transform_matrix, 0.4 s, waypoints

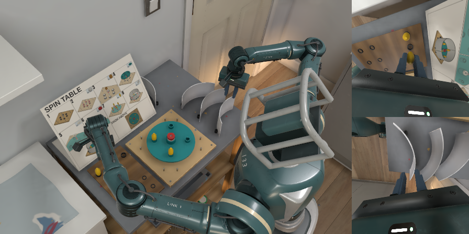R 337 -316 152, 0 0 -100, 99 14 0, 24. L 602 183 92, 0 0 -100, 76 -65 0, 18. Base. Camera 12 646 1282, 31 -52 -80, -84 -54 2
right matrix: -0.138 0.990 0.000 0.337 0.990 0.138 0.000 -0.316 0.000 0.000 -1.000 0.152; gripper: 0.024
left matrix: 0.650 0.760 0.003 0.602 0.760 -0.650 0.001 0.183 0.002 0.001 -1.000 0.092; gripper: 0.018
base: 0.000 0.000 0.000

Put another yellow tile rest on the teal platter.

right matrix: -0.138 0.990 0.001 0.337 0.990 0.138 0.000 -0.316 0.000 0.001 -1.000 0.152
left matrix: 0.652 0.759 0.000 0.576 0.759 -0.652 0.002 0.118 0.002 -0.001 -1.000 0.138; gripper: 0.000
